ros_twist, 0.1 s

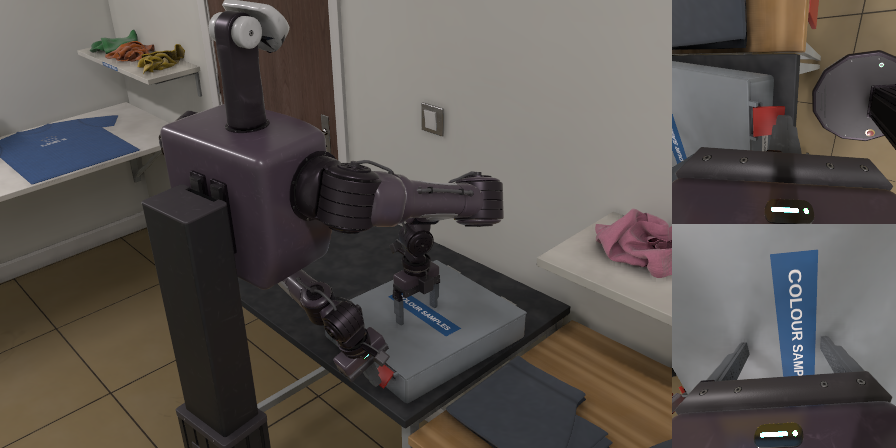R 447 -74 89, 0 0 -100, 98 -20 0, 100. L 206 -140 66, 34 -7 -94, -92 19 -35, 0. Base. Camera -712 -973 1137, 62 62 -48, 68 -73 -6

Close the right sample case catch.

right_twist: {linear: {x: 0.000, y: 0.000, z: 0.000}, angular: {x: 0.00, y: 0.00, z: 0.00}}
right_gripper: {position: 0.100}
left_twist: {linear: {x: 0.015, y: -0.007, z: -0.031}, angular: {x: -0.07, y: -0.13, z: 0.01}}
left_gripper: {position: 0.002}
cmd_vel: {linear: {x: 0.000, y: 0.000}, angular: {z: 0.00}}
